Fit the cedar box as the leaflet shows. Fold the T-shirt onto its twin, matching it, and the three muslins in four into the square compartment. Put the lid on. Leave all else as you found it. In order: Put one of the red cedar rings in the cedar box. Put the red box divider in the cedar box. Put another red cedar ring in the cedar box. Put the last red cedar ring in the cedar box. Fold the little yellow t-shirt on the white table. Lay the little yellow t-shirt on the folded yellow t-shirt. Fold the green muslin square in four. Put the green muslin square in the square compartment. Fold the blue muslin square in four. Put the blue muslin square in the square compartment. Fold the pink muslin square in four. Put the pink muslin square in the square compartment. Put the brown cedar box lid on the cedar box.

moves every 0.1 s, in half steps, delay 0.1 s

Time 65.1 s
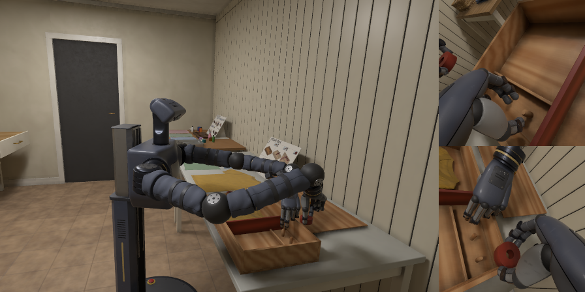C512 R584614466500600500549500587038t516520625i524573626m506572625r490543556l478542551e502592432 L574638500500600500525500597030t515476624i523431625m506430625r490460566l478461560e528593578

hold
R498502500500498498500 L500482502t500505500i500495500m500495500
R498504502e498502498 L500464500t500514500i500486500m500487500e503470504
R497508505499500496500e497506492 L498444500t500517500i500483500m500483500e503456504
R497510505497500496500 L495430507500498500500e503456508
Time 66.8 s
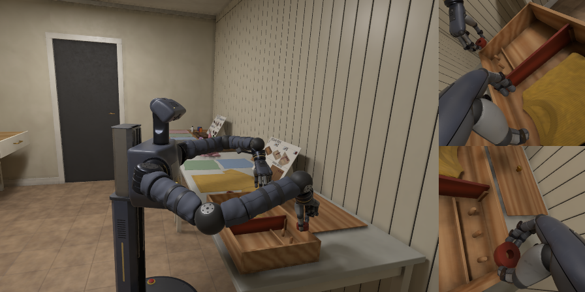C512 R582623469510599495547500588038t516520625i524573626m506572625r490543556l478542551e496599427 L551618551501600500477500597066t515493624i523413625m506413625r490460566l478461560e510582648

R497512505497500496500 L454502596500474502500
R498512502 L455500598500474502500
R498512502500500498500 L455500598502474502500
R496512503500498498500 L454502596502474502500
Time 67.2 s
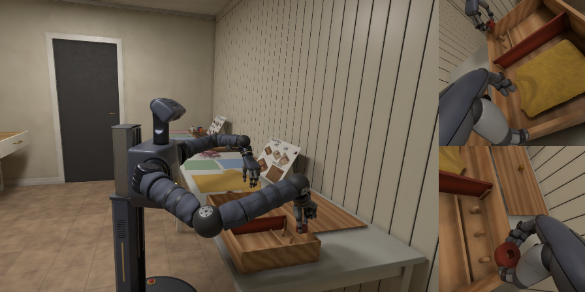C512 R582626470513599493547500588037t515520624i524573626m506573625r490543556l478542551e495600426 L540619573500600499457501590066t515493624i523413625m506413625r490460566l478461560e490584665

R498512500498498498500 L454502596500474500500
R500512500497500496500t502510498 L454502596500474500500
R498512502 L458508593500476502500
R498514502 L461516586500478502500
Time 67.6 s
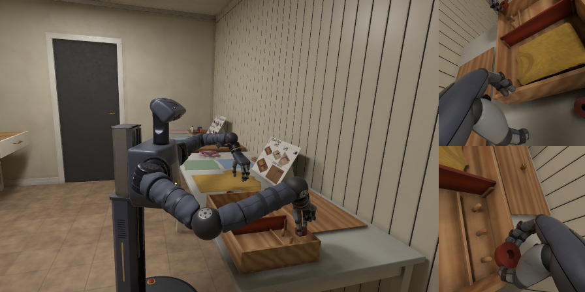C512 R581629470515599492546500589037t515520624i524573626m506573625r490543556l478542551e494602425 L530619594501600500440501580066t515493624i523413625m506413625r490460566l478461560e464587675

R500516500 L470530568502482502500
R502514500 L478544549502488502500
R502512500500500498500 L487552531500492500500e454510502
R502512500e498504498 L493552519500494500500e469510499
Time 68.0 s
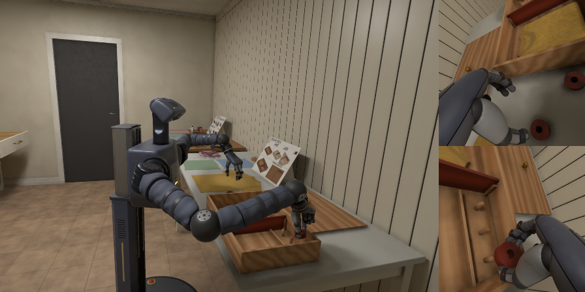C512 R581632470515599492546500589037t516520624i524573626m506573625r490543556l478542551e494604425 L524627608500600500431500572066t515493624i523413625m506413625r490460566l478461560e447588677

R500512500e498500498 L497550515
R500512500e498500498 L498548511
R500516500 L497550509500498500500
R502514498 L499546506
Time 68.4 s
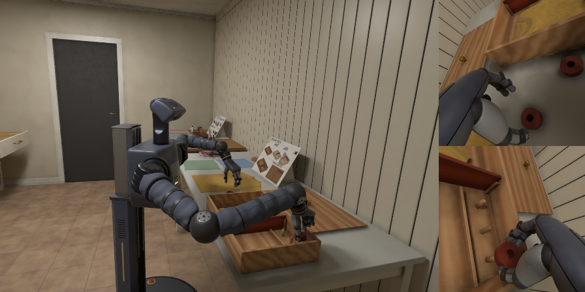C512 R582635470516598492546500589037t516520624i524573626m506573625r490543556l478542551e494604425 L523638611500600500429500571066t515493624i523413625m506413625r490460566l478461560e444589677

R502512498 L499540504
R502512500 L499534504
R502512500 L498532502
R500512500 L500530500
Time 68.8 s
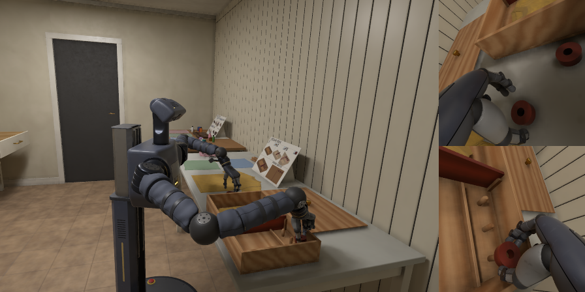C512 R582637470516598492546500589037t516520624i524573626m506573625r490543556l478542551e493605425 L523646612500600500429500570066t515493624i523413625m506413625r490460566l478461560e444589677

R500510500 L500522498
R500506500 L500514500
R500502500 L498508500
hold
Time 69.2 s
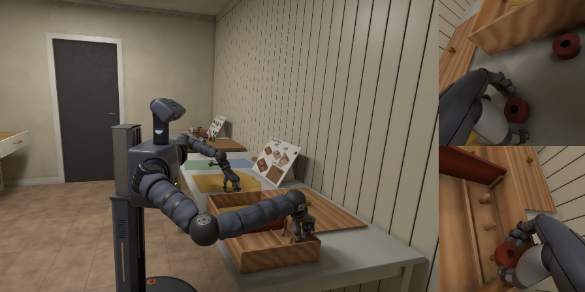C512 R582639470516598492546500589037t516520624i524573626m506573625r490543556l478542551e493606425 L523651612500600500429500570066t515493624i523413625m506413625r490460566l478461560e445588677

R500500500
hold
Lt500494500i500505500m500504500
R500502500t501508499i499496499m500496499 Lt500486500i500513500m500512500
Lt500486500m500512500
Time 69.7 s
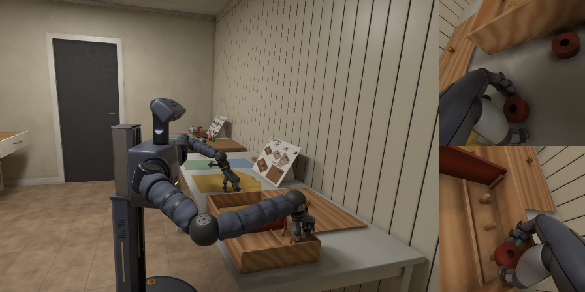C512 R582640470516598492546500589037t516520624i524573626m506573625r490543556l478542551e493606425 L523652612500600500429500570055t515488624i523419625m506417625r490460566l478461560e445588677

R500504500t501507499m500497500 Lt500489500i500512500m500512500
R500506500t500507499 Lt500501500i500501500m501500500
R500506500r500499501 Lt500497500i500502500m500501500r500500498l501500499
R500506500500500502500i500497499 Lt501491498i500502499m500502499r500500497l501500497
